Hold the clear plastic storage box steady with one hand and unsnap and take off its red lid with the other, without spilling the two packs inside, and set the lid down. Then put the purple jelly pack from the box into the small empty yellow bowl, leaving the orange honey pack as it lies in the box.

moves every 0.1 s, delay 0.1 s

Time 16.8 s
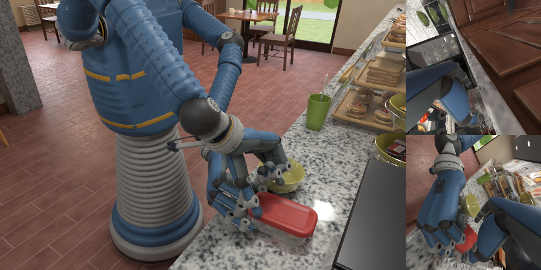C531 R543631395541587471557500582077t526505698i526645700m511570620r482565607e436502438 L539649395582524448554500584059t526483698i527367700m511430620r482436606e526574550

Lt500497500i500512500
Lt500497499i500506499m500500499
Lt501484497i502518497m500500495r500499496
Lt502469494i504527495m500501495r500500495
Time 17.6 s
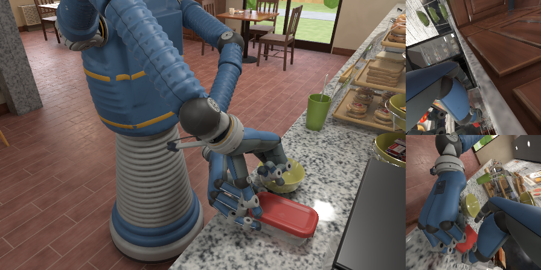C531 R542631395541587472557500582077t526505698i526645700m511570620r482565607e436502438 L539649395582524448554500584044t527473698i527377700m511431613r482435600e526574550

R494503503501499503500 L493497508499502500500m500500495r500499496
R492503504502499503500 L492497510m500500495r500499496
R491502506502499503500 L491498510500502500500m500500495r500499496
R490502505502500503500 L490498510500502500500
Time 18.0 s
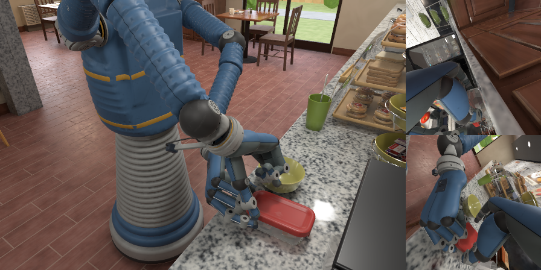C531 R541633396539588474556500583077t526505698i526645700m511570620r482565607e437502439 L537649397581524446555500583044t526473698i526377700m511430606r482434594e528573551

R490502505502500503500 L490498509500502500500m500498497r500498497e502505503
R491502504 L493498508500502500500
R493501504501500502500 L494498506
L496498504500501499500
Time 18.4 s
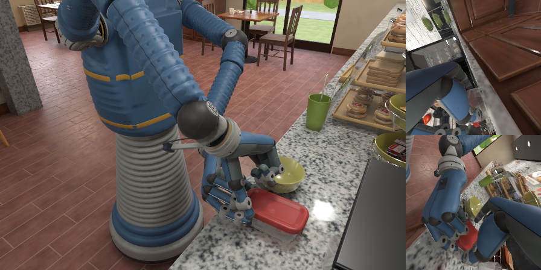C531 R537634397537590476555500583077t526505698i526645700m511570620r482565607e437502439 L534649399579525444557500582045t526473698i526377700m511429602r482432590e530572553

hold
hold
L500497502
hold
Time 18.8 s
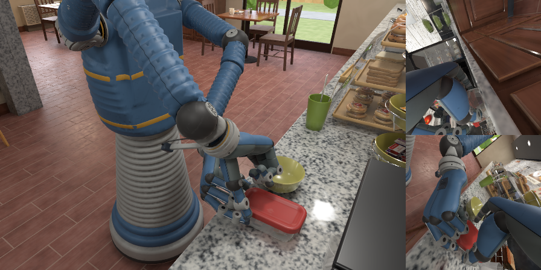C531 R536635397536590477555500583077t526505698i526645700m511570620r482565607e438502439 L533649400579524444558500581045t526473698i526377700m511428602r482432590e531572553

hold
hold
hold
hold
hold
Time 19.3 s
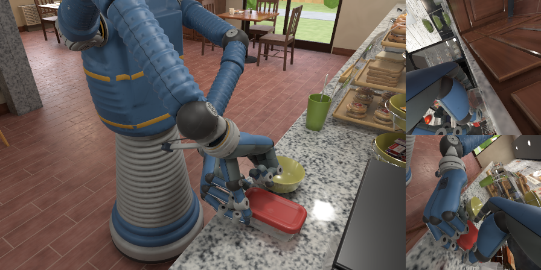C531 R536635397535591477555500583077t526505698i526645700m511570620r482565607e438502439 L533649400579524444558500581045t526473698i526377700m511428602r482432590e531572553

R501505503t500509500i500493500
R502512503t500513500i500489500
R502516503t500513500i500489500
R502514502t500511500i500489500 L500498502
R501508503t501504500i501496500m500500499
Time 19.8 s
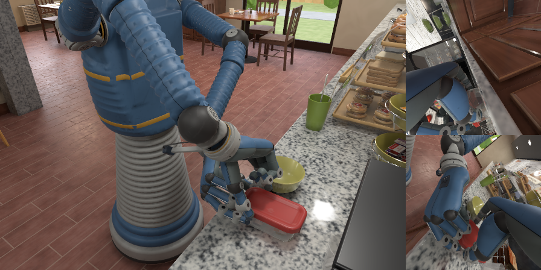C531 R537638397535591477555500583063t526515698i526635700m511570620r482565607e439504439 L533649400579524444558500582045t526473698i526377700m511428602r482432590e531572553

Rt501516499i502484499m500500495r500500496
Rt502529497i503472497m500499495r500500495
Rt503534497i504469497m500499495r500500495
R499501502t503537496i504466496m500500495r500500495
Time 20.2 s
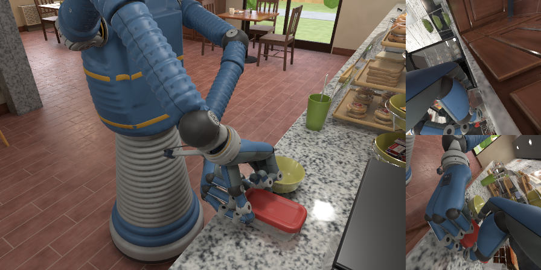C531 R537640398535590476556500583060t525515698i526633700m511570616r482565603e439505438 L533649400579524444558500582045t526473698i526377700m511428602r482432590e531572553

Rm500500495r500500495
Rm500500495r500501495
Rm500500495r500501496
R499500502m500500495r500501496
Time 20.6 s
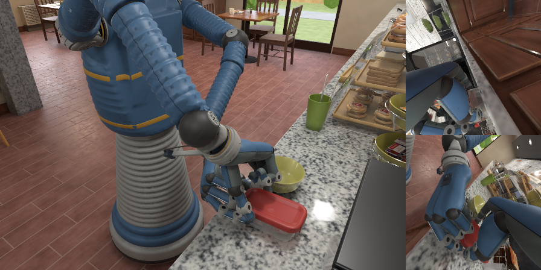C531 R537640397535590476556500583060t525516698i526632700m511570610r482565597e439505438 L533649400579524444558500582045t526473698i526377700m511428602r482432590e531572553

R499499502m500500495r500501496
R499497502t504537495m500501496r500501496
R499496502
R499495503m500502497r500502498
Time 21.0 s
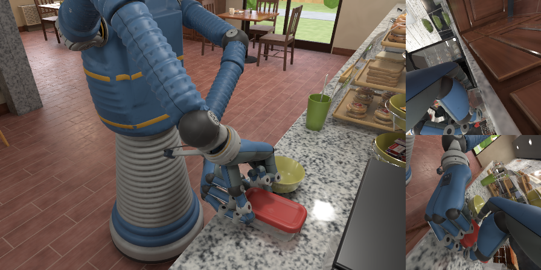C531 R537640397535590476556500583060t526516698i526632700m511570604r482567592e439505439 L533649400579524444558500582045t526473698i526377700m511428602r482432590e531572553

R500493503
R500492503e503508497 L500497502
R500491503
R500490502
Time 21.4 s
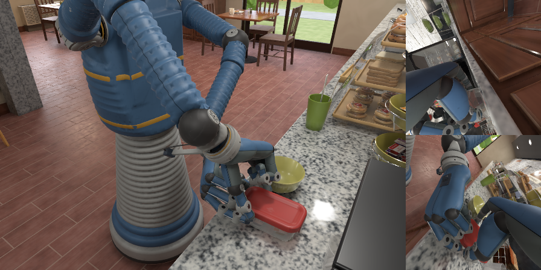C531 R537639398535591476555500583061t526516698i526632700m511572601r481569590e439505439 L533649400579524444558500582045t526474698i526377699m511428602r482432590e531572553

R499490502
R499490502
R499490502
hold
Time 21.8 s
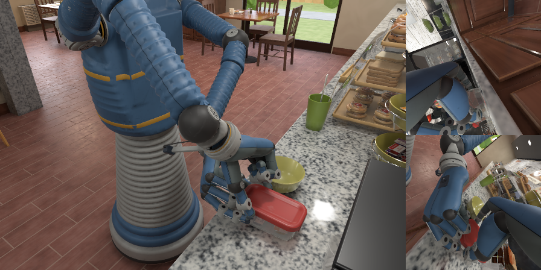C531 R537637398535591477555500583061t527516698i526633700m511572601r481569590e438503439 L533649400579524444558500582045t526473698i526377699m511428602r482432590e531572553

hold
hold
R500497502
hold
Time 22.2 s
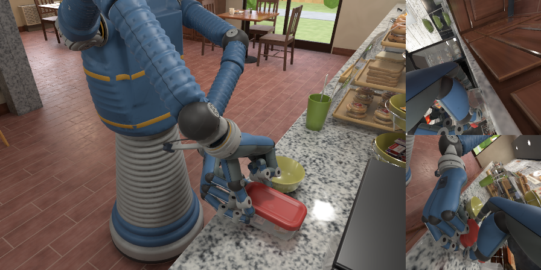C531 R537635398535591477555500583060t527516698i526633700m511572601r481569590e438503439 L533649400579524444558500582045t526473698i526377699m511428602r482432590e531572553

hold
R500495502
R501492501
R502489500
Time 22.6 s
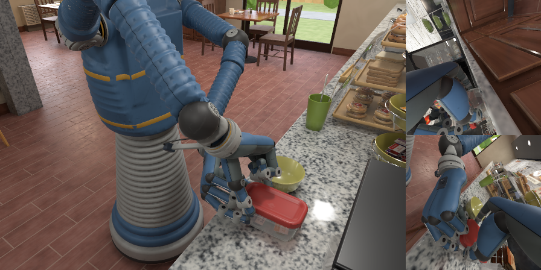C531 R537635398535591477555500583060t527516698i526633700m511572601r481569590e438502439 L533649400579524444558500582045t526473698i526377700m511428602r482432590e531572553

R503487499
R503486499
R503485499
R502486500
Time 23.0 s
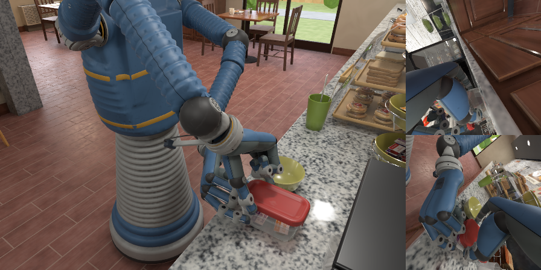C531 R538632397535591477555500583060t527516698i526633700m511572601r481569590e439501440 L533649400579524444558500582045t526473698i526377700m511428602r482432590e531572553

R501487500
R501491501
R500494501
hold
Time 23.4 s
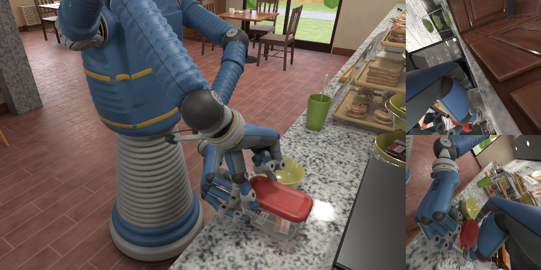C531 R539628396535591477555500583060t527516698i526633700m511572601r481569590e439500442 L533649400579524444558500582045t526473698i526377700m511428602r482432590e531572553

hold
hold
R494497490 Lt501482498i502517498
R489497479t502536496e500521488 Lt500499500i500501500
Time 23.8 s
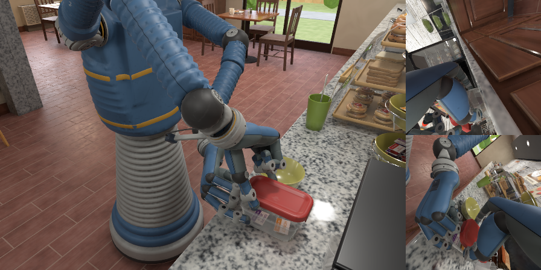C531 R539628396535591477555500583060t527516698i526633700m511572601r481569590e439499442 L533649400579524444558500582045t526473698i526377700m511428602r482432590e531572553

R482496468500501500500e496524484 Lt500501500i500499500
R477497465500503500500e493523483 Lt500502500i500497500
R469497464500507500500e487516484 Lt500503500i500497500
R460498465500511500500e480508485 L498497503t500508500i500493500m500501504r500501504
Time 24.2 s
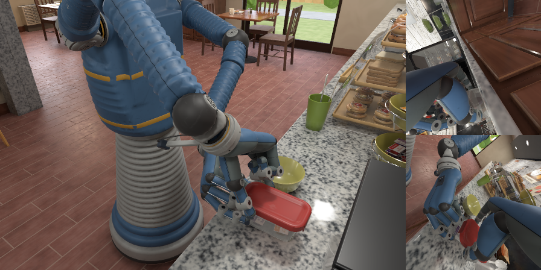C531 R535628388535591477556500583060t527516698i526633700m511572601r481569590e437502438 L533649400579524444558500581049t526476698i526375700m511428602r482432590e531572553

R451499465499514500500e472502485 L492495508t500516500i500485500m500501509r500502508
R446502466499516500500e469500485 L483492514t500517500i500483500m500500509r500502508
R449515470499516500500e474508484 L471489523t500511500i500489500m500500510r500501509
R458530476500513500500e481521481 L461487529m500500509r500501508
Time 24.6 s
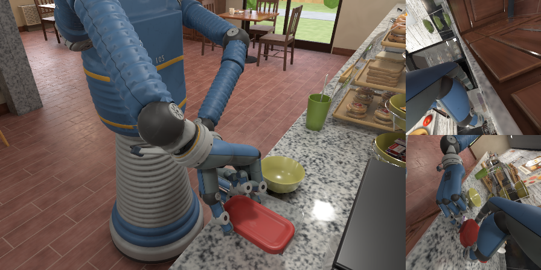C531 R520628375532591472567500574060t527516698i526633700m511572601r481569590e426501434 L531648401579524444558500581070t526490698i526360700m511429610r482434597e532571553

R473543485500509501500e493533480 L454485535m500501507r500501507
R486546493e502538482 L449485539
R495538498 L449488545
R498528502 L451492550m500500501e499497499
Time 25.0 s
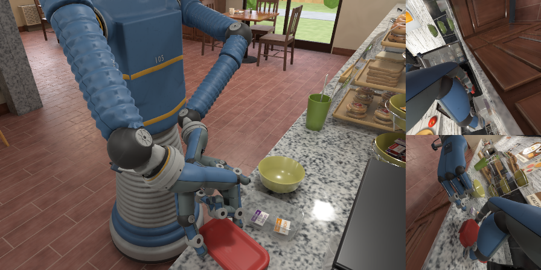C531 R510640368528591469575499566060t527516698i526633700m511572601r481569590e420506429 L517644411578524443559501581076t526495698i526356700m511430619r482435606e535566555

R500519503 L458500554e502503502
R500514503 L466507555e501510502
R500509502 L476512550e503513504
L484513541e500513502
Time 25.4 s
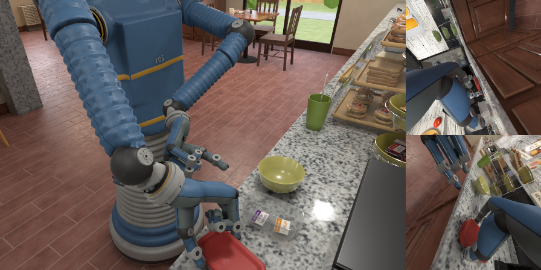C531 R509649368527591469576500565060t527516698i526633700m511572601r481569590e421512427 L503643427578525442559501580076t526495698i526356700m511430620r482435606e537565556

L491510527
hold
R499499501
hold
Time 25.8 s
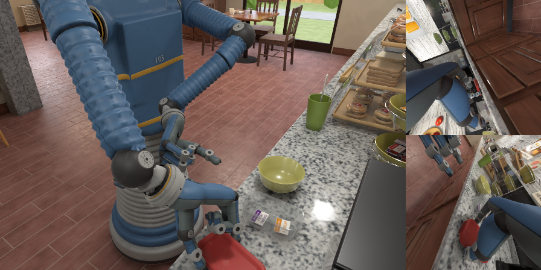C531 R509650368527591468576500565060t527516698i526633700m511572601r481569590e422512426 L498646438578524443559501581076t526495698i526356700m511430620r482435606e538567557

hold
hold
hold
hold
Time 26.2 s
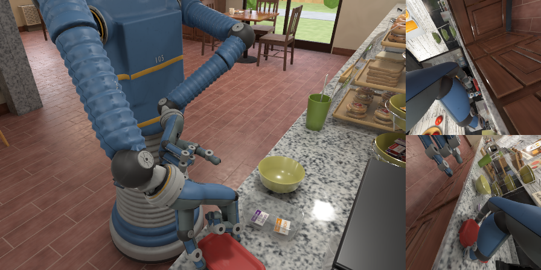C531 R509650368527591468576500565060t527516698i526633700m511572601r481569590e421512426 L499647438579524444558500581076t526495698i526356700m511430620r482435606e537568557

Rt501536495i504465496 L499499501
hold
hold
hold
hold
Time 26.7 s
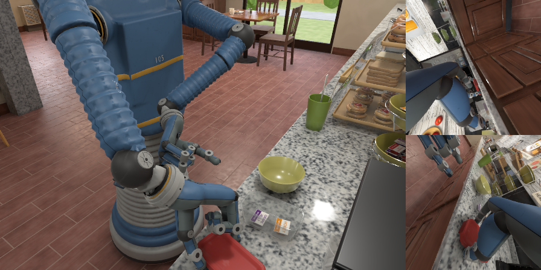C531 R509650368527591468576500565060t526517698i526633700m511572601r481569590e421512426 L498647438579524444558500582076t526495698i526356700m511430620r482435606e537568557

Rt501518499i502482499 L499500504
Rt501500500i500499500 L498501507
Rt500498500i500501500 L498502509
Rt500497500i500502500 L497502511
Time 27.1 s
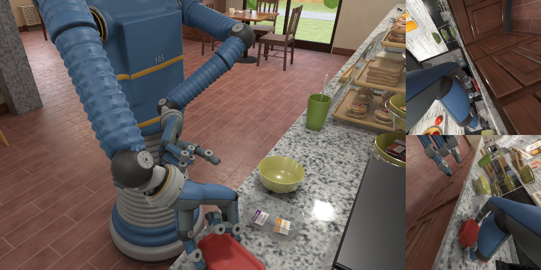C531 R509650368527591468576500565062t526515698i526634700m511572601r481569590e421512426 L498647439579524444558500581076t526495698i526356700m511430620r482435606e537568557

Rt500497500i500503500 L497503512
R500497502t500492500i500507500m500499505r500498504 L496503513
R500490502t500487500i500514500m500499509r500497509 L497503513
R500480502t500490500i500510500m500499509r500496510 L497502512
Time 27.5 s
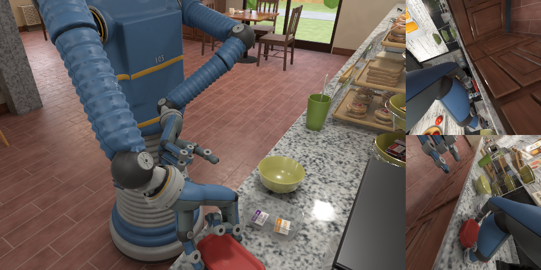C531 R509650368527591468576500565071t526509698i526640700m511571604r482567592e421513426 L497649442579524443558500581076t526495698i526356700m511430620r482435606e538569557

R500467502m500500510r500499509 L497502512
R500457502m500500509r500499507 L497502511
R499454502m500499508r500500505e502482510 L497502510e501507502
R500457502r500500503 L498501508
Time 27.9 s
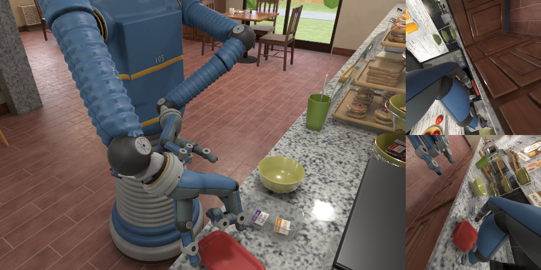C531 R509641368528591468576500565083t526501698i526648700m511571616r482565604e420507429 L496650446579524444558500581076t526495698i526356700m511430620r482435606e538569558

R499470501r500500502
L499499503
hold
hold
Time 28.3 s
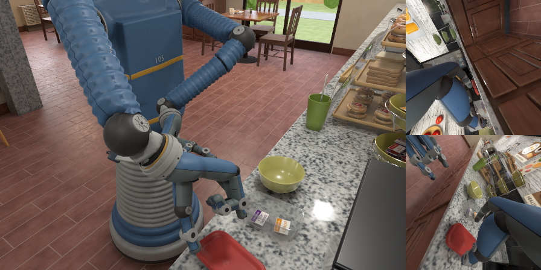C531 R509632368528591468576500565082t526501698i526648700m511570619r482564606e419500432 L496651447579524444558500581076t526495698i526356700m511430620r482435606e538571558

hold
hold
Rt508505501i501505499m499500502
Rt549530500i504522495m499499524r500499510
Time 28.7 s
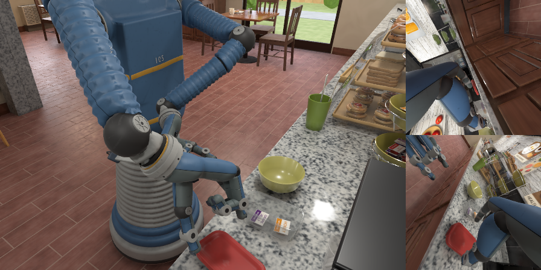C531 R509632368527591468576500565082t526501698i526648700m511570619r482564606e420500432 L496651447579524444558500581076t526495698i526356700m511430620r482435606e538571558

Rt585572481i511555477m496546571r498514552
Rt583609451i513569461m496629569r492579583
Rt531623429i514549468m498661521r489649549
Rt484597437i510523481m501620477r490650493
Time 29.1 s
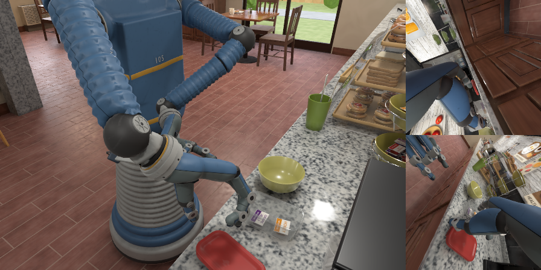C531 R509632368527591469576500565068t623589668i538713671m506653702r478606683e420501432 L496651447579524444558500581076t526495698i526356700m511430620r482435606e538571558

Ri506510489m502550472
Rt486514492i501501499m501510492r499529476
Rt495490510i490467527m499467520r500492507
Rt491466520i485413547m499392525r504422535
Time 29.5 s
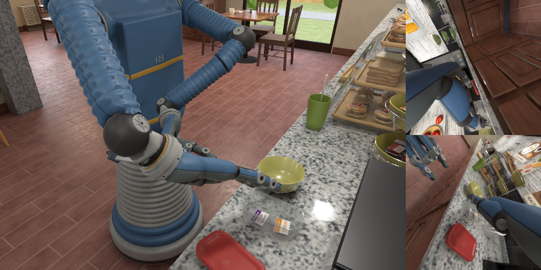C531 R509632368528591469576500565043t599661620i545725659m508735672r469730657e420500432 L496651447579524444558500582076t526495698i526356700m511430620r482435606e538571558

Rt473446519i487371537m502347473r509355505
Rt454433504i495393513m504378430r511357442
Rt452441491m505445429r508418423
Rt469464490i501483497
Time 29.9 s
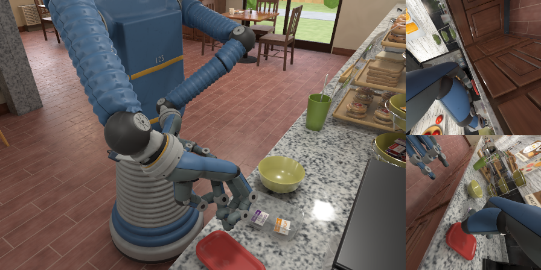C531 R509632367527591467576501565000t563599639i530590702m510574640r480570642e420500432 L496651447579524444558500582076t526495698i526356700m511430620r482435606e538571558

Rt483483493i500496498m500499489r501497486
Rt486494494r500500491
Rt495511507m498498492r500499492
Rt496511507m499499492r500499493
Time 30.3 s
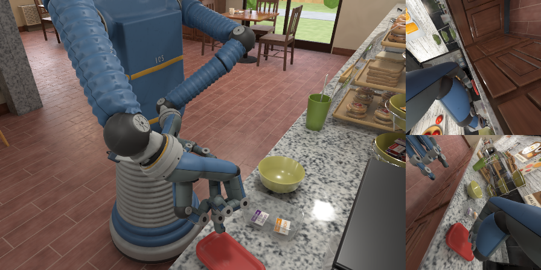C531 R509632368527591468576500565000t540569634i531578699m511570620r481564610e420500432 L496651447579524444558500582076t526495698i526356700m511430620r482435606e538571558

Rt497511507i500499500m499499493r500500493
Rt498496512i501493498m500498493r500500493
Rt499491514r500499494
Rt499490514m500497495r500498495
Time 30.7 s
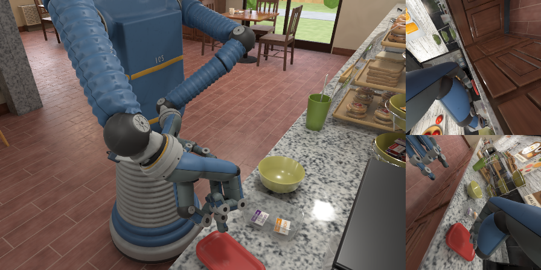C531 R509632368527591468576500565000t536572644i530585701m509568610r481563601e420500432 L496651447579524444558500582076t526495698i526356700m511430620r482435606e538571558

Rt499493513m500497495r500498495
Rt499494511r500498496
Rt499494511
Rt499492511
